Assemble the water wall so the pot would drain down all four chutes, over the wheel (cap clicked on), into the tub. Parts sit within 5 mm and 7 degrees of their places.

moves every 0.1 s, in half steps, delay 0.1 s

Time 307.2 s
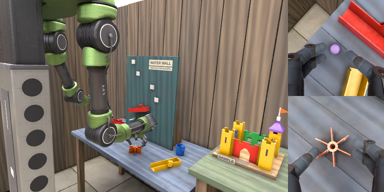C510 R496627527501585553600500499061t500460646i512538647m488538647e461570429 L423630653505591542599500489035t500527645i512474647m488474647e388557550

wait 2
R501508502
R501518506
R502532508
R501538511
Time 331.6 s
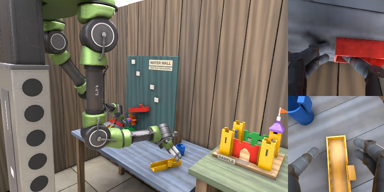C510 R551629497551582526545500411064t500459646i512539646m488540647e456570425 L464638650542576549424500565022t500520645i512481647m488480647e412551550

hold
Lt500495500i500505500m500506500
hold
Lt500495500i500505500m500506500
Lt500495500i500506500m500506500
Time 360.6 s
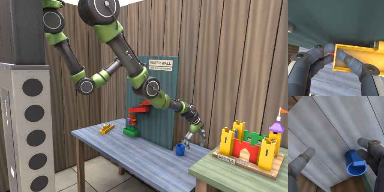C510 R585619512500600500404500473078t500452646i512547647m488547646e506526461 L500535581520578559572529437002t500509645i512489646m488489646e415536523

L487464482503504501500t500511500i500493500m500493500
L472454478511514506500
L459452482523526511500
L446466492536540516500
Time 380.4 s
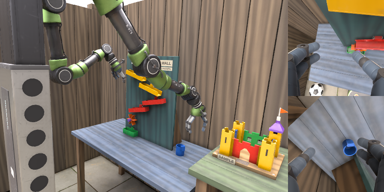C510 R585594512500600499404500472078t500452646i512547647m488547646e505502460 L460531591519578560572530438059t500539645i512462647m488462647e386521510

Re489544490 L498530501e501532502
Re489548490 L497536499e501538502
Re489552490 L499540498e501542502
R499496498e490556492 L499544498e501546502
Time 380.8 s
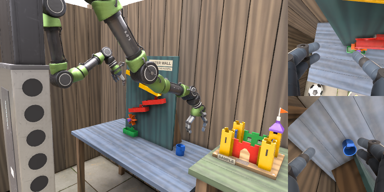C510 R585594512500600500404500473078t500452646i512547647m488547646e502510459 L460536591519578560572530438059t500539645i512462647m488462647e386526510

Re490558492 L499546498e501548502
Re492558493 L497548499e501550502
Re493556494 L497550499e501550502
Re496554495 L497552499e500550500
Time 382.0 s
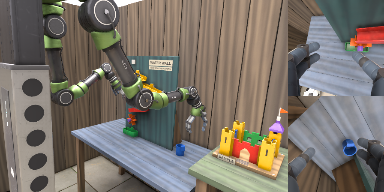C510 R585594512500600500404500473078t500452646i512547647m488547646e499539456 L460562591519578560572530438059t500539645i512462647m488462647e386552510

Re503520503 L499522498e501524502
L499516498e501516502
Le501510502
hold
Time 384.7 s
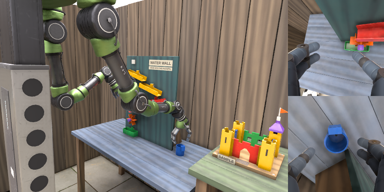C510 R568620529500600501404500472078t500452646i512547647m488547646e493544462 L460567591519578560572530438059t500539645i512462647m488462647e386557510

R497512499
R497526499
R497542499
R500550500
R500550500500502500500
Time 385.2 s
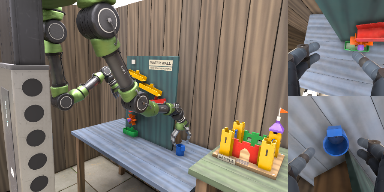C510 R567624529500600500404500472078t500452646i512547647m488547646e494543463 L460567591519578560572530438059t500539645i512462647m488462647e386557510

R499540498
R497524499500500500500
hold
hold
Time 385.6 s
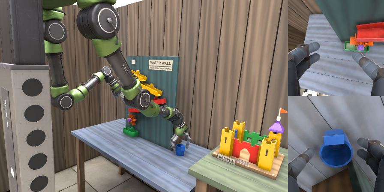C510 R568632529500600500404500472078t500452646i512547647m488547646e497540466 L460567591519578560572530438059t500539645i512462647m488462647e386557510

hold
Rt500504500i500496500m500496500
Rt500512500i500488500m500488500
Rm500488500
Rt500512500i500488500m500488500
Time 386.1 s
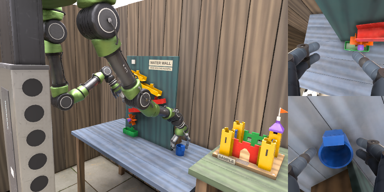C510 R567632529500600500404500472069t500456646i512543647m488543647e497540467 L460567591519578560572530438059t500539645i512462647m488462647e386557510

Rt500504500i500497500m500497500
Rt500515497i500489498m500489498
Rt500526491i500480495m500480495
Rt500534486i500473492m500473492
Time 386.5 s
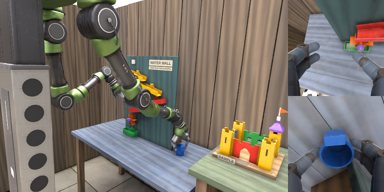C510 R567632529500600500404500472050t500466646i512534647m488534646e497540467 L460567591519578560572530438059t500539645i512462647m488462647e386557510

R499496498t500531487i500473492
R499484498500502500500t500531488i500470491m500471492
R498472496501504502500
R490458493505514506500
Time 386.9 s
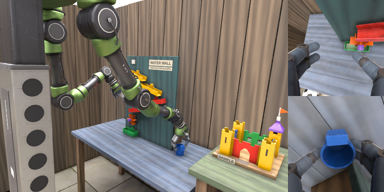C510 R567632529500600500404500472047t500469644i512534646m488533646e497540466 L460567591519578560572530438059t500539645i512462647m488462647e386557510

R479450488508526512500
R460450481514544520500
R445452477518558529500
R435454475520566533500
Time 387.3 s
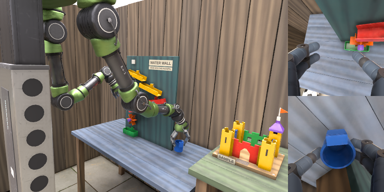C510 R564624528494600505401495486047t500469644i512534646m488533646e493544462 L460567591519578560572530438059t500539645i512462647m488462647e386557510

R432456476520570535500
R431456479520574535500
R431454484521576536500
R429450489520576535500
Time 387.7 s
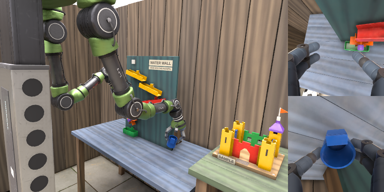C510 R552616524480595524407474525047t500469644i512534646m488533646e486550454 L460567591519578560572530438059t500539645i512462647m488462647e386557510

R428446491519574535500
R428444496518574534500
R429440500516576535500
R428438507516576535500
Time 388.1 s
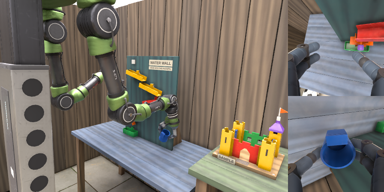C510 R540607523478586546434452558047t500469644i512534646m488533646e480553447 L460567591519578560572530438059t500539645i512462647m488462647e386557510

R429436513516576535500
R426434521517574532500
R425434528517572532500
R424432535516570530500
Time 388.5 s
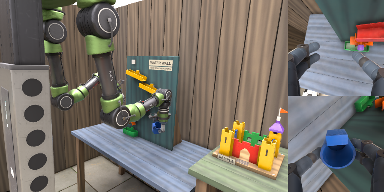C510 R527595526488577563477436574047t500469644i512534646m488533646e473556441 L460567591519578560572530438059t500539645i512462647m488462647e386557510

R424432541517568532500
R426430545515568533500
R430430548516566535500
R430428550515564537500
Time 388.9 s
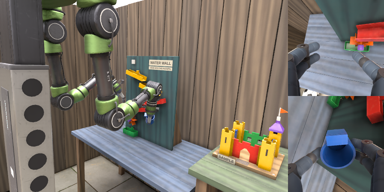C510 R515583534504569572521429567047t500469644i512534646m488533646e468557438 L460567591519578560572530438059t500539645i512462647m488462647e386557510

R432426549513564538500
R436424547509562542500
R440422546508560545500
R444418541504560547500
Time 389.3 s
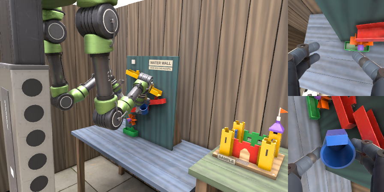C510 R503570543517566573559434546047t500469644i512534646m488533646e467557440 L460567591519578560572530438059t500539645i512462647m488462647e386557510

R448414540500560548500
R449410537497558550500
R451406536493556552500
R453402537489554553500
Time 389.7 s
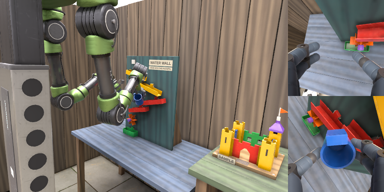C510 R494555550524571566587455518047t500469644i512534646m488533646e469554449 L460567591519578560572530438059t500539645i512462647m488462647e386557510

R456398538485552553500
R456392542480552551500
R456388549477550550500
R458382557473548547500
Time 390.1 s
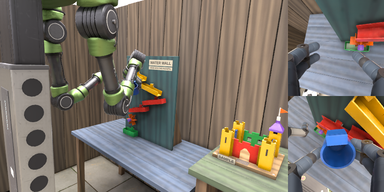C510 R486538558519583553598485489047t500469644i512534646m488533646e473548466 L460567591519578560572530438059t500539645i512462647m488462647e386557510

R461380564471546542500
R463380572468544537500
R464382580468542530500t500530490m500471491
R466384584469538523500
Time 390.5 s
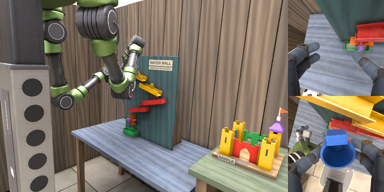C510 R479518569507594533592506462047t500469644i512534646m488533646e476532489 L460567591519578560572530438059t500539645i512462647m488462647e386557510

R469388585468534517500
R472396579472530511500
R477408570475526507500
R487428557479520503500
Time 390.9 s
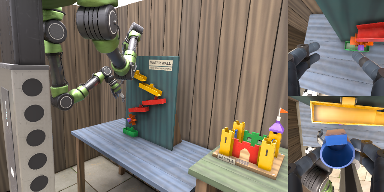C510 R473498584500599513581507441047t500469644i512533646m488533646e476507508 L460567591519578560572530438059t500539645i512462647m488462647e386557510

R496446544485516500500
R505468535491510500500t500530490i500472492m500473492
R510482526495506498500
R509492516
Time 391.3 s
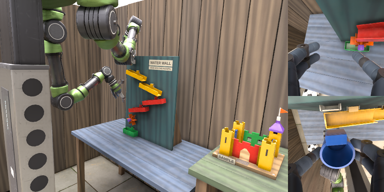C510 R472488593499600501574501433047t500469644i512533646m488533646e474489516 L460567591519578560572530438059t500539645i512462647m488462647e386557510

hold
hold
L499498498
hold
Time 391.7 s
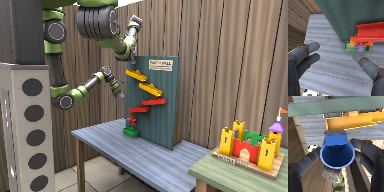C510 R473487596500600500573500432047t500469644i512533646m488533646e474485517 L460567591519578560572530438059t500539645i512462647m488462647e386557510

hold
hold
hold
R501498493
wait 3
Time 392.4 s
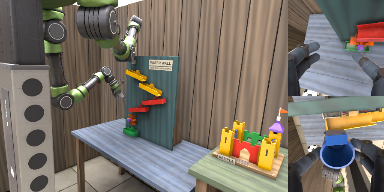C510 R473487595500600500573500432047t500469644i512533646m488533646e474486517 L460567591519578560572530438059t500539645i512462647m488462647e386557510

hold
R506506508501500497500
R513512518500498496500
R515514522
R515512517
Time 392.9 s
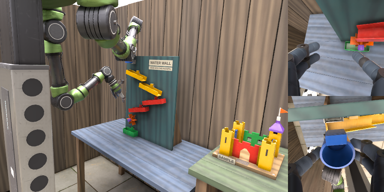C510 R474489597502600500573499432047t500469644i512533646m488533646e474485517 L460567591519578560572530438059t500539645i512462647m488462647e386557510

R510512508499500498500
R507514501
R504518498
R501522497
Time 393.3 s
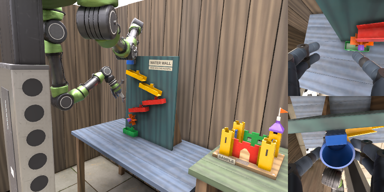C510 R476491600503600499574497432047t500469644i512533646m488533646e475483517 L460567591519578560572530438059t500539645i512462647m488462647e386557510

R501526497
R501530497
R498528496
R497532495
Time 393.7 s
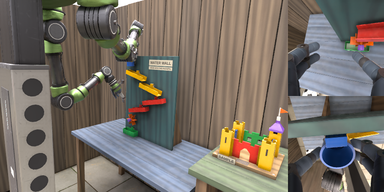C510 R477494600503600500574498432047t500469644i512533646m488532646e475485517 L460567591519578560572530438059t500539645i512462647m488462647e386557510

R498532496t500531488i500474493m500474493
hold
hold
hold
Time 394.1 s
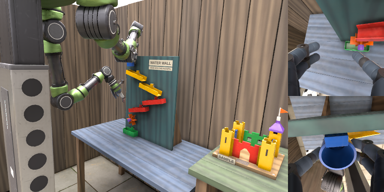C510 R476496600503600500574498432046t500470644i512534646m488531645e475486516 L459567591519578560572530438059t500539645i512462647m488462647e386557510

R500512496
R498482492
R498466490
R497468488
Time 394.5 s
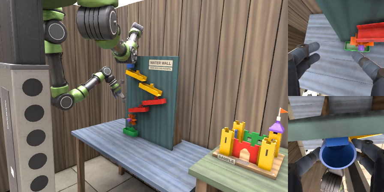C510 R476497600503600499574497432046t500470644i512534646m488531646e475488516 L460567591519578560572530438059t500539645i512462647m488462647e386557510

R498478490
R498488492
hold
hold
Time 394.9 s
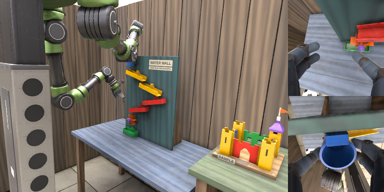C510 R476494599503600499574497432046t500470644i512534646m488531646e475486517 L460567591519578560572530438059t500539645i512462647m488462647e386557510

hold
R499498503496500502500
R500498504495500503500
R499496503495500503500
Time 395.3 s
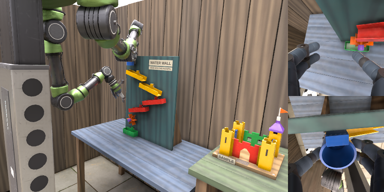C510 R476494599502600498574497432046t500470644i512534646m488531646e475485517 L460567591519578560572530438059t500539645i512462647m488462647e386557510

hold
hold
hold
hold
R503500497
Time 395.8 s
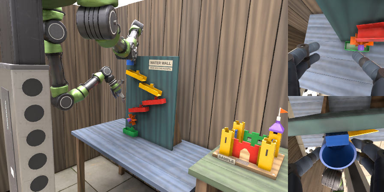C510 R476493600501600496574496432046t500470644i512534646m488531646e475482517 L460567591519578560572530438059t500539645i512462647m488462647e386557510

R503502497
R503508497
R501512497
R501518497
R500522496
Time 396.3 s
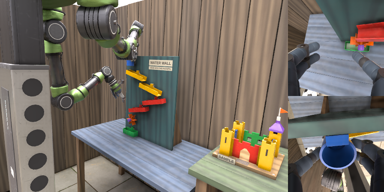C510 R476495600501600496574496432046t500470644i512534646m488531646e475483517 L460567591519578560572530438059t500539645i512462647m488462647e386557510

R500522496
R500518496
R501510497
hold
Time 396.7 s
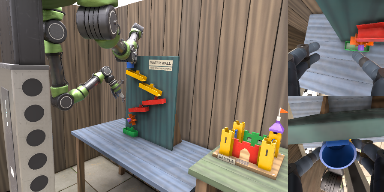C510 R476499600501600496574496432046t500470644i512534646m488531646e475486516 L460567591519578560572530438059t500539645i512462647m488462647e386557510

hold
hold
Rt500515496i500486497m500487497
R501500497t500501500i500499500m500499500
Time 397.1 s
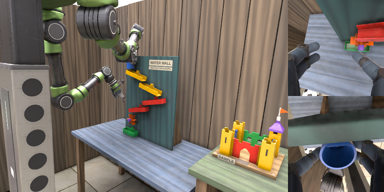C510 R476499600502600496574496432046t500470644i512534646m488531646e475486516 L459567591519578560572530438059t500539645i512462647m488462647e386557510

Rt500499500i500501500m500501500
Rt500498500i500503500m500502500
R500498496t500497500i500503500m500503500
Rt500493500i500506500m500507500
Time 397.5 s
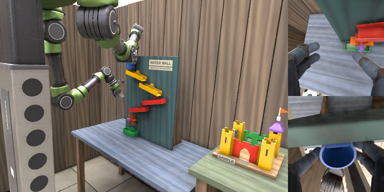C510 R476500600501600496574496432052t500467644i512537647m488534646e475486516 L459567591519578560572530438059t500539645i512462647m488462647e386557510

Rt500492501i500504500m500507500
R498494496i500502500m500505500
R497478495m500502500
R498460492
